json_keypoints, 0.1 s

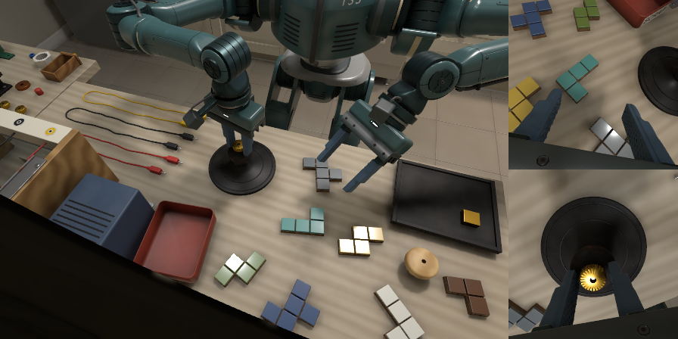R 443 -85 81, 1 0 -100, -27 -96 -1, 35. L 465 124 108, 51 -44 -74, -65 -76 0, 68. Base. Camera 794 107 555, -52 -24 -82, -35 94 -5
{"right": {"points": [441.9, -85.9, 201.1, 450.7, -59.1, 81.3, 436.0, -111.8, 80.9]}, "left": {"points": [403.9, 176.6, 197.4, 435.7, 90.4, 108.4, 493.6, 157.3, 108.2]}, "base": [0.0, 0.0, 0.000]}

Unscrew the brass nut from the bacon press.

{"right": {"points": [441.8, -86.7, 201.5, 461.7, -65.5, 82.0, 425.0, -106.1, 81.2]}, "left": {"points": [404.1, 176.9, 197.0, 435.8, 90.7, 108.0, 493.7, 157.5, 107.8]}, "base": [-0.1, 0.0, 0.000]}
